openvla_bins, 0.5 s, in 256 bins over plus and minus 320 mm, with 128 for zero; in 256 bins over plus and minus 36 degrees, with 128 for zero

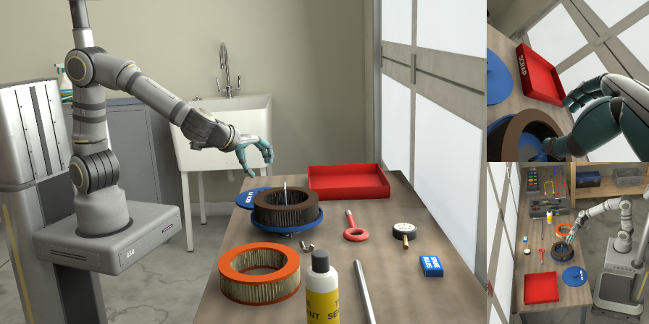R 41 11 1164, 42 82 39, 65 -57 49, 48, tips 13 9 104, 18 70 105, 3 70 105. Base. Camera 495, -8 -96 -27

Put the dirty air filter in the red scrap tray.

130 162 126 141 143 135 152 128 128 128 128 128 128 128 128 128 128 128 128
